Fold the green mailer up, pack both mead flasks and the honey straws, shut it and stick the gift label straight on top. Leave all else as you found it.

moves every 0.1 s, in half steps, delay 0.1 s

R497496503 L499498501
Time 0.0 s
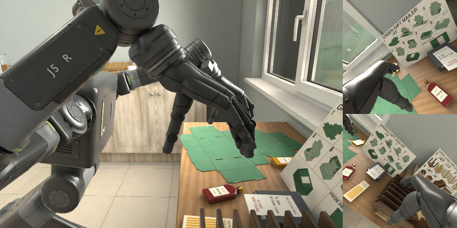C517 R510541336500600500600500501096t515488623i521606624m504606625r487607622l472604602e433537298 L541560420500600500400500499096t515512623i521394624m504394625r487393622l472396602e510524498

R497492503 L497492503
R497482503e492482500 L496482502e500504494
R496468502499500499500e483462500 L494466503500500497500e497502492
R494454503e473438502 L496456502e493492490
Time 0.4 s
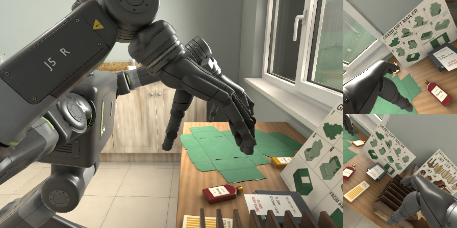C517 R510538336500600500600500501096t515488623i521606624m504606625r487607622l472604602e431532299 L541556420500600500400500499096t515512623i521394624m504394625r487393622l472396602e510524498

R494446503500500497500e466418507 L496446502e490484488
R497446503e468416508 L496448502e490480488
R499452501e478430506 L497454503e488476492
R500460503e486442503 L500462503e490476493
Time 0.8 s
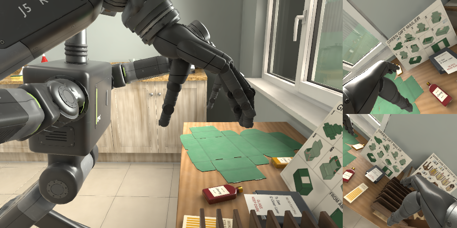C517 R509528336501600500600499501096t515488623i521606624m504606625r487607622l472604602e425519300 L540547420501600500400501499096t515512623i521394624m504394625r487393622l472396602e508521496

R501458501e486442503 L501458501e488474492
R500454503e486438503 L499456501e488470492
R499454504e489440503 L497456503e488470492
R500454503e489440503 L499456501e490470493
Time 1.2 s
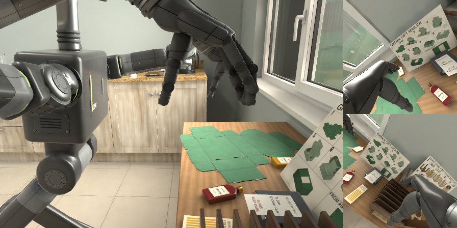C517 R509520336501600500600499501096t515488623i521606624m504606625r487607622l472604602e422505301 L541538420501600500400501499096t515512623i521394624m504394625r487393622l472396602e506516495

R499456501e490442505 L500456503e490470493
R500458503e492446503 L500460503e491472492
R500454503500500500500e494446503 L500458503e491472492
R500458503e496448502 L500458503e491472492
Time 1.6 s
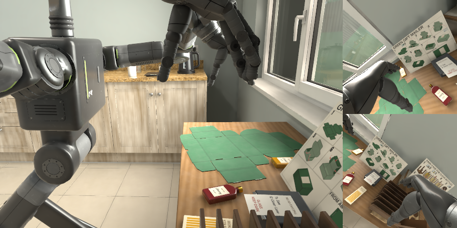C517 R510510336501600500600499501096t515488623i521606624m504606625r487607622l472604602e419489302 L541528420501600500400501499096t515512623i521394624m504394625r487393622l472396602e503508493

R500456503e496446502 L500458503e493474490
R501454501e496444502 L499456501499500501500e493474487
R501458501500500500500e497448500 L499460501e493478487
R500470503e499462499 L500470503e493488487
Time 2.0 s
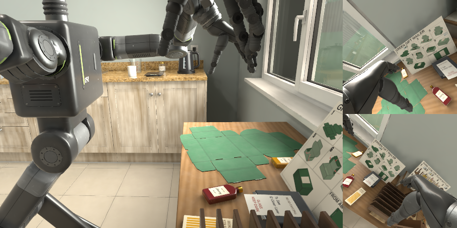C517 R510502336501600500600499501096t515488623i521606624m504606625r487607622l472604602e419480302 L541521420500600500400500499096t515512623i521394624m504394625r487393622l472396602e502504492

R500482503 L501484501e495504487
R500494503 Le498512487
hold
hold
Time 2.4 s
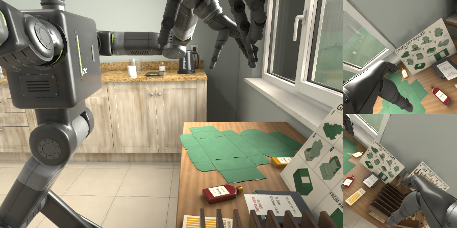C517 R510500336501600500600499501096t515488623i521606624m504606625r487607622l472604602e418475302 L541518420500600500400500499096t515512623i521394624m504394625r487393622l472396602e501504490

hold
hold
hold
B500505498
B499515493
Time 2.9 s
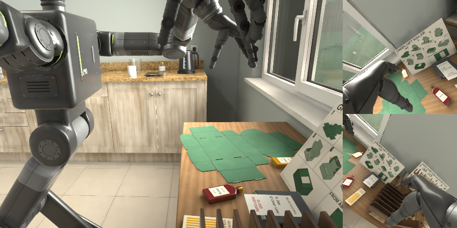C517 R510500336501600500600499501096t515488623i521606624m504606625r487607622l472604602e418475302 L541518420500600500400500499096t515512623i521394624m504394625r487393622l472396602e501504490

B499528488
R496492516499500501500 B499538484
R498492514 B499549480
L499498510 B499556476
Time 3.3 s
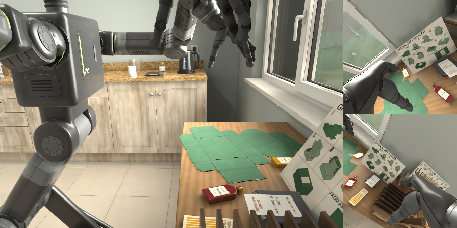C517 R506500343500600500600500498096t515488623i521606624m504606625r487607622l472604602e414473313 L540518425500600500400500503096t515512623i521394624m504394625r487393622l472396602e503504499

B499561474
B499564473
B499566472
B499563473
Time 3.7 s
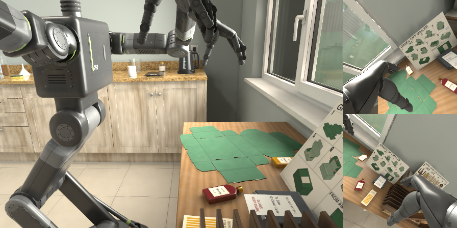C517 R499499363500600500599500490096t515488623i521606624m504606625r487607622l472604602e404474340 L539518443500600500401500510096t515512623i521394624m504394625r487393622l472396602e507504518

B499561474
B499556476
B499548480
B499539484
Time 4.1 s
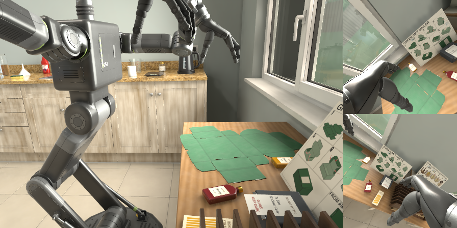C517 R492499385500600500598500481096t515488623i521606624m504606625r487607622l472604602e395475372 L539518462500600500402500519096t515512623i521394624m504394625r487393622l472396602e514504539

B500527488
B500516493
hold
hold
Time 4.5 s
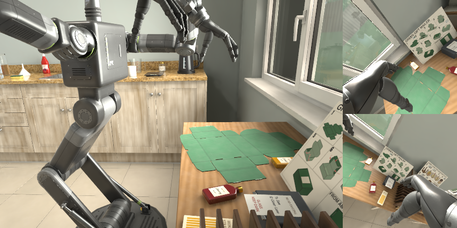C517 R491499394500600500598500478096t515488623i521606624m504606625r487607622l472604602e394475380 L540518469500600499402500522096t515512623i521394624m504394625r487393622l472396602e516504545

hold
hold
hold
hold
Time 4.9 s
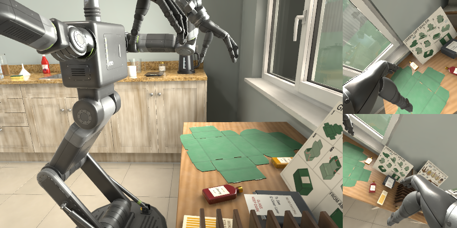C517 R490500392500600500598500479096t515488623i521606624m504606625r487607622l472604602e394474380 L539518467500600500402500522096t515512623i521394624m504394625r487393622l472396602e516504545

hold
hold
hold
R499498501 L499498501t502499500i500499499
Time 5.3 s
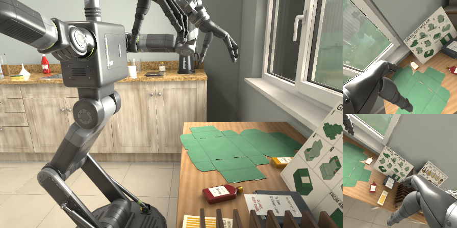C517 R491499393500600500598500479096t515488623i521606624m504606625r487607622l472604602e394474381 L540518468500600500402500522096t515512623i521394624m504394625r487393622l472396602e516504545

Lt527482502i501494497m500494499r500498500
Lt554452492i503477488m500480496r499489496l498497498
Lt557424473i504470481m500466487r497475488l495493495
Lt527410455i504473479m500466484r496471483l491486488
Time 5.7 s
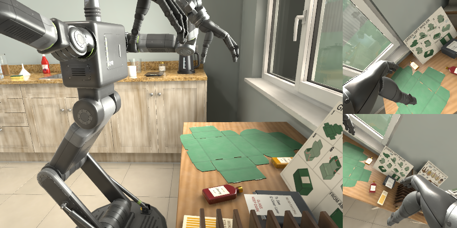C517 R490499393500600500598500479096t515488623i521606624m504606625r487607622l472604602e394474381 L540518468500600500402500522094t542496625i522387621m504386624r487390621l472395602e516504545

Lt491426457i503485486m500477485l490485486
Lt477456474m500489491r498489491l493487488
Lt481483491i501495495m501492492r499493493l496494493
Lt491495498r499495494l498496496
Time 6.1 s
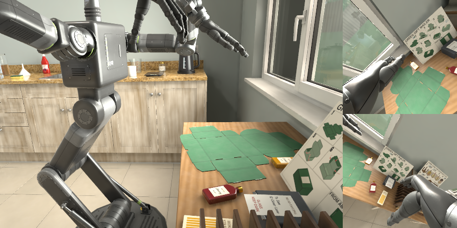C517 R490499393500600500598500479096t515488623i521606624m504606625r487607622l472604602e394474381 L540518468500600500402500522031t565402577i526360600m504352607r483361604l462382591e516504545

Rt502501500i500501499 Lt496498500r499496495l499499499
Rt527518502i501506497m500506499r500502499 Ll499497497
Rt554548492i503523488m500519496r499511496l498503498 Ll500500499
Rt557576473i504530481m500534487r497525488l495507495
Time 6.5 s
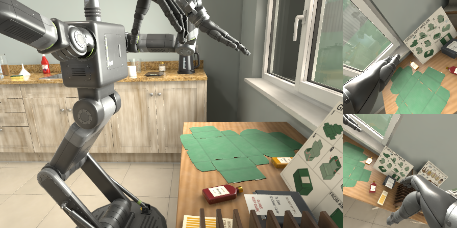C517 R490499393500600500598500479096t521491624i521607623m504607625r487607621l472604602e394474381 L540518468500600500402500522030t556396575i527357597m505346602r482356598l461380589e516504545

Rt527590455i504527479m500534484r496529483l491514488 Lt501500500
Rt491574457i503515486m501527482l490515486 Ll499496495
Rr498510492l493513488
Rt482517491i501505495m500507493r499508492l496506493 Lt498499500
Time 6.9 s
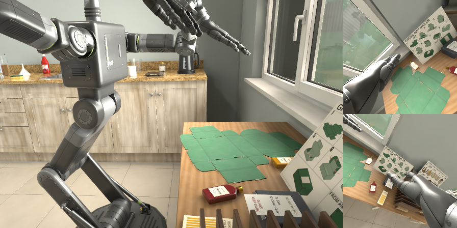C517 R490499393500600500598500479042t575586584i526638602m504646609r484636606l464614595e394474381 L540518468500600500402500522030t557397575i527357597m505346602r482355597l461382591e516504545

Rt491506498l498504496 Lt499500500
Rr499505495l499501499
R500500500l499503497
R501506490501502499500t501500500l500500499
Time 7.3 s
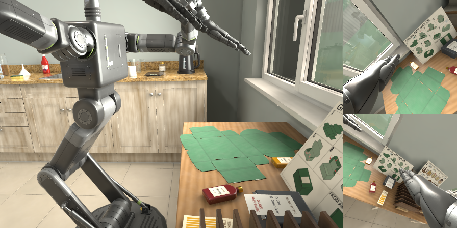C517 R490499393500600500598500479030t557603575i527643597m504653602r483644598l461620589e394474381 L540518468500600500402500522030t555396575i527357597m505346602r482355597l461380589e516504545

R502514480504502498500t501500499
R503524470506504500500
R506534464506504500500t498501500l499504495
R509544459508504500500e514566483
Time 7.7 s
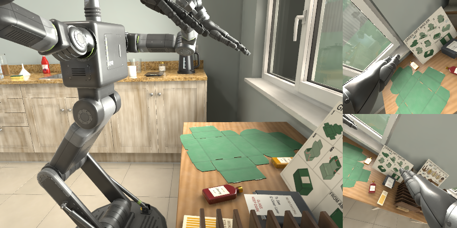C517 R491504388500600503597500476030t557604574i527643597m504653602r482645597l461618591e394482378 L539518468500600500402500522030t556396575i527357597m505346602r482355597l461380588e516504545

R513558457510504501500t499500500e521582481
R516574457510504504500t501500500e525588482
R522586463511502505500t501500500e529592486
R528600474512500508500t501500500e539602493
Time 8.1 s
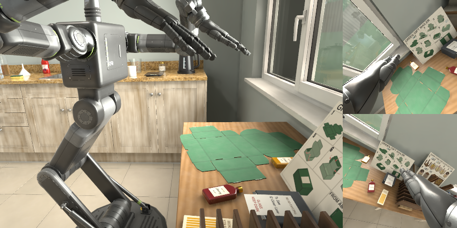C517 R494517379499599511597504474029t556604574i527643597m504653602r482645597l461620589e399499375 L539518468500600500402500522030t556396575i527357597m505346602r482355597l461380588e516504545

R535610486510498510500t499500500e551600499
R544618503512496511500e557602507
R550622520510492512500e565602515
R559620537506486511500e574596523
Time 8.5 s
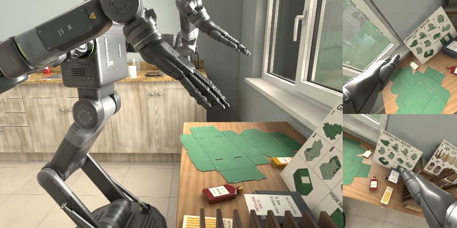C517 R501538376493598519596512476029t555604574i527643597m504653602r482645597l460620589e408515375 L540518468500600500402500522030t556396575i527357597m505346602r482355597l461379588e516504546

R565614553503480511500e580588532
R570606569500476511500e586580540
R572596584497474511500e590570547
R572586596495472509500e591560553
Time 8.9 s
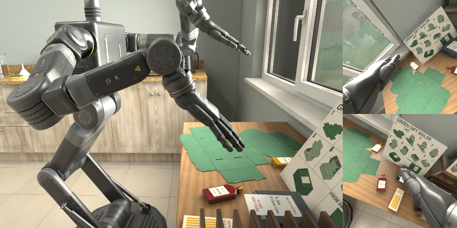C517 R514562386481596521597521489029t555604574i527643597m504653602r482645597l460620588e425534382 L540518468500600500402500522030t556396575i527357597m505346602r482355597l460379588e516504546

R569570601493472507500e586550557
R564556604492470506500e582540559
R559544603490470505500e579530559
R556530597487470502500e572520557
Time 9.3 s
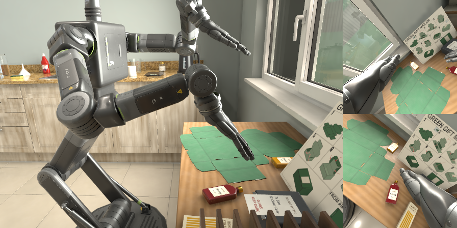C517 R528578406471595512596528508029t555604574i527643597m504653602r482645597l460621588e443545394 L540518468500600500402500522030t556396575i527357597m505346602r482355597l460379588e516504545

R551518589487472499500e565512553
R545510578487476499500e555506549
R536504567489480497500e545504543
R527500553491482497500e535502533
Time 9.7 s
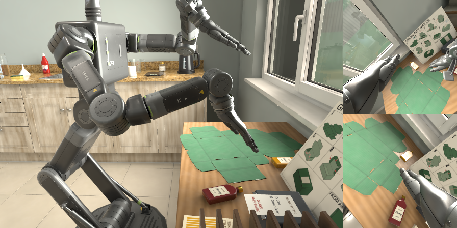C517 R538584424469595498592531525029t555604574i527643597m504653602r482645597l460621588e457548406 L540518468500600500402500522030t556396575i527357597m505346602r482355597l460379588e516504545

R518500539494486497500
R511498524496492499500
hold
Ll500501500
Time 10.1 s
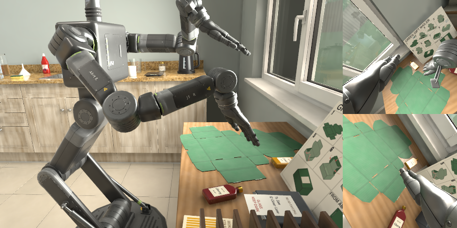C517 R543584433471595489589531533029t555604574i527643597m504653602r482645597l460621588e463548411 L540518468500600500402500522030t556396575i527357597m505346602r482355597l460379588e516504545

hold
hold
Ll499496495
hold
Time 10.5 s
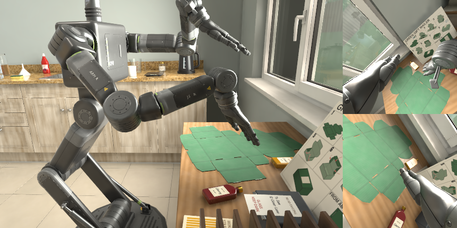C517 R543584433471595490589531533029t555604574i527643597m504653602r482645597l460621588e463548411 L540518468500600500402500522030t556396575i527357597m505346602r482355597l461382591e516504545

R497496506
R496494504
hold
hold
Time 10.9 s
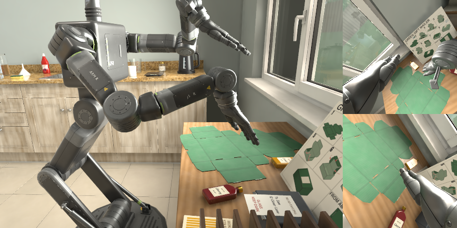C517 R543584433471595490589531533029t555604574i527643597m504653602r482645597l460621588e462548411 L540518468500600500402500522030t556396575i527357597m505346602r482355597l460380588e516504545

Rl500499500
hold
R502500504 L500510514e505498518
R504508504l499504495 L505538541502500504500e511500552
R509512505 L509560563502498507500e515494580
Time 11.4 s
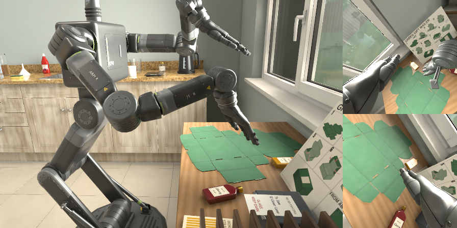C517 R543584433471595490589531532029t555604574i527643597m504653602r482645597l461618591e463548411 L540519469500600500402500522030t556396575i527357597m505346602r482355597l460379588e517504546

R511514505 L510570573502498510500e512500589
R511516505 L509572572502498510500e506518580
R509516503 L509572569502500510500
R507514501 L509570566502500510500
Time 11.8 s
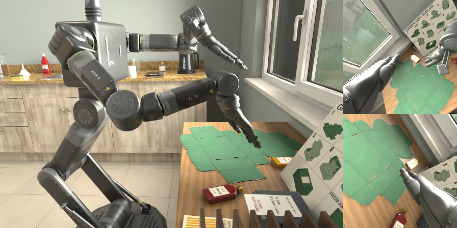C517 R545587434471595490589531533029t555604574i527643597m504653602r482645597l460620588e464548413 L541533482494600501402494521030t556396575i527357597m505346602r482355597l460379588e519505563

R509514503 L510570568502498510500
R510516504 L510570568502498510500
R509516503 L512570569503498508500
R509516503 L512570569503500508500
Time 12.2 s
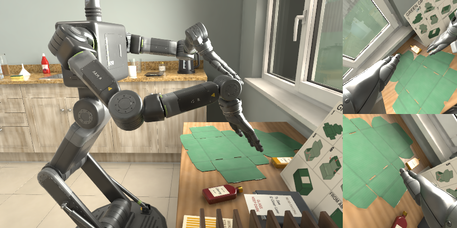C517 R547591434471595490589531533029t555604574i527643597m504653602r482645597l460621588e465548415 L543548496487599502403487520030t556396575i527357597m505346602r482355597l460379588e517514577

R506516503 L510570568502500507500
R506516503 L510572568500498508500
R506516503 L509570566502498510500
R506516503 L510570568503498508500
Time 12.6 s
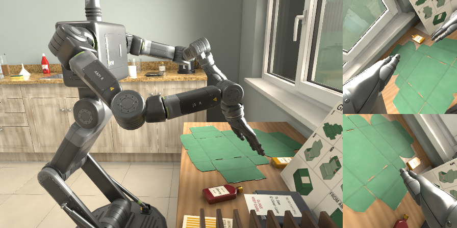C517 R549595434471595490589531532029t555604574i527643597m504653602r482645597l460621588e466549417 L545563510481598503404481519030t556396575i527357597m505346602r482355597l460379588e512522590

R507518501 L512570566503500508500
R507518501 L512570566502500507500
R506516500l500502497 L510570565502498507500
R504516501 L513572562502498507500l500501500
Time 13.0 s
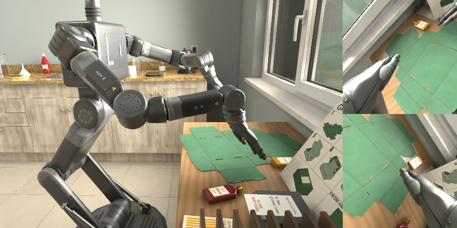C517 R551600435470595490589531532029t555604574i527643597m504653602r482645597l460621588e468549419 L548580525474596505405474518030t556396575i527357597m505346602r482355597l460379588e505528602

R504516501 L517576555502500507500
R506518500 L522584543500500506500
R507516501 L528590523l499496495
R504514501 L526576511
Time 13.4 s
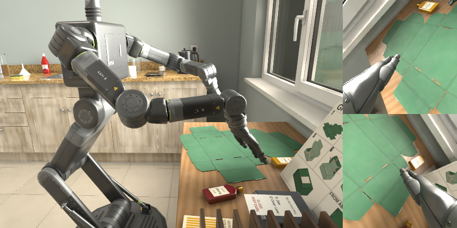C517 R552603435471595490589531532029t555604574i527643597m504653602r482645597l461621588e469549421 L552597536469595505407469517030t556396575i527357597m505346602r482355597l461382591e501533604

L514542502501500499500
L503508500
hold
hold
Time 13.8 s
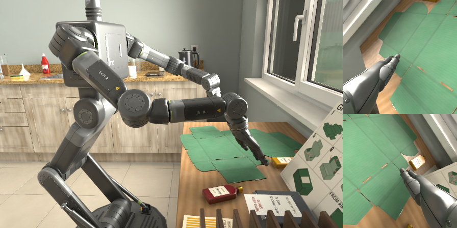C517 R553605435471595489589531532029t555604574i527643597m504653602r482645597l461621588e469549422 L555605537469595506407469518030t556396575i527357597m505346602r482355597l460380588e501536602

hold
hold
R499498499
R500498497 L497496497
hold
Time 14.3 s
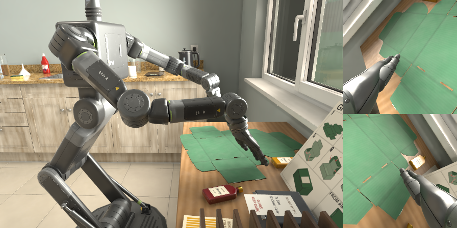C517 R553605435471595489589531532029t555604574i527643597m504653602r482645597l461621588e469549422 L554605537469595506407469517030t556396575i527357597m505346602r482355597l460380588e501535602

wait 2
R497500500
R497504497500502500500 L499502499
R497508497 L497508497
R497510497 L497510497l500498497e503500494
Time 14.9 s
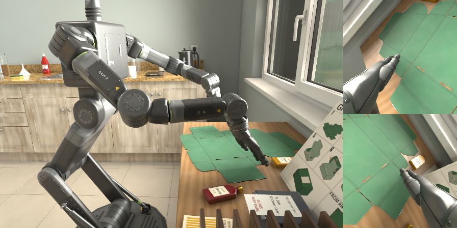C517 R553606435471595490590531532029t555604574i527643597m504653602r482645597l461621588e469549422 L554605536470595506407469517030t556396575i527357597m505346602r482355597l460379588e501536602

R497510497 L497510497e504500496
R497510497 L500510497
R499510499 L499510499
R500508500 L499508501
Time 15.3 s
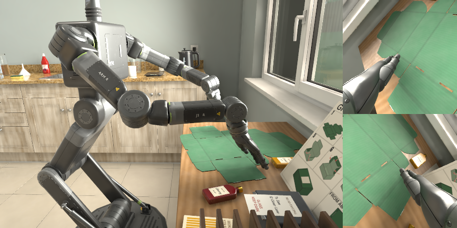C517 R553608434470595490590531532029t555604574i527643597m504653602r482645597l461621588e469550422 L554608536469595506407469517030t556396575i527357597m505346602r482355597l461380588e501536601

R497508500 L497510500
R497510500 L497510500
R497512500 L499510499
R497498500500500500500m501500500 L499498499
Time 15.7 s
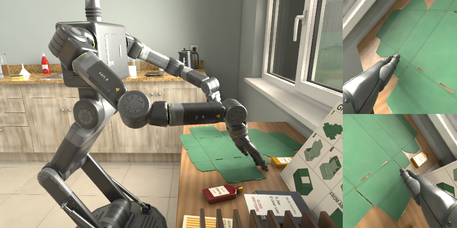C517 R553610434471595490590531532030t555604574i527643597m504654601r482645597l461621588e469550423 L554610536470595506406469517030t556396575i527357597m505346601r482355597l461380588e501537600

hold
Rm501499501l500499500 L500496500m500501501
hold
Rm500499501
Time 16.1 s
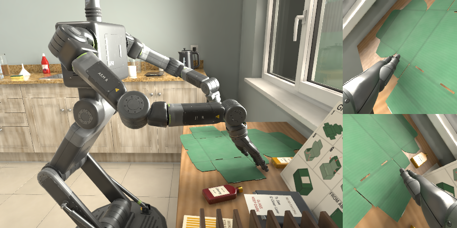C517 R553610434472595490590530532030t555604574i527643597m505654601r482645597l461621588e469550423 L554610536470595506406469517030t556396575i527357597m505346601r482355597l461380588e501537600

R497498500m500499501l499504495
Lm500501501
R492504500499498501500m500498502 L492502500
R482508499 L484508499500498500500
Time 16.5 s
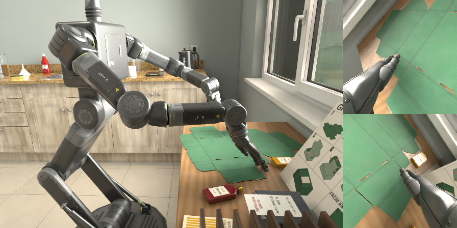C517 R553610434471595490590530532030t555604574i527643597m505654601r482645597l461620589e469550423 L554610536470595506406469517030t556396575i527357597m505346601r482355597l461379588e501537600

R466508501500500503500 L473510502
R455506504500502503500 L465506505501502501500
R446504507500504503500 L461502510500504503500m500504505
R442504511499506504500 L461502512500506503500
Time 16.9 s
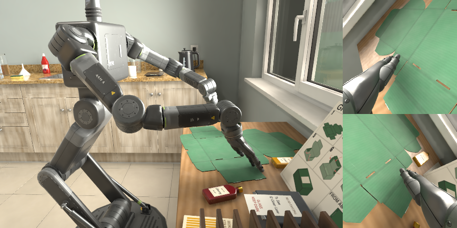C517 R547611435472595490590530531031t555604574i527643597m504656598r482645597l461621588e461555419 L549611536471596506406470518031t556396575i527357597m504344598r482355597l461379588e499538604

R434504517499508504500 L462502517500508503500m500505506
R427504522500508506500m501495506r500501499 L461502521502510504500m500506507
R419504522500510506500m502495506r500499500 L460502522502510504500
R416502525500512506500m502495507r500499500 L460502522502512504500m500507508
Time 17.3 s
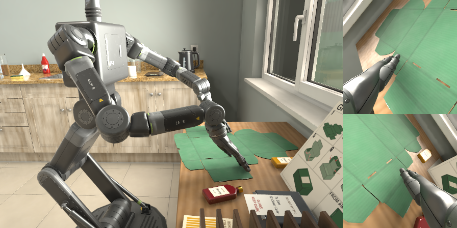C517 R536611438472596491592530527031t555604574i527643597m503656598r482646597l461621588e452559415 L543611539471596507407470522031t556396575i527357597m504344599r482355597l461379588e496537608

R416504528499514504500m502494507 L462502522500514503500m500507508
R420504529500514506500m502492509 L467502521500514503500m500508509
R424504528500512506500m502492509 L472504521502514504500
R433504524500512506500m502492509 L478504518502512504500
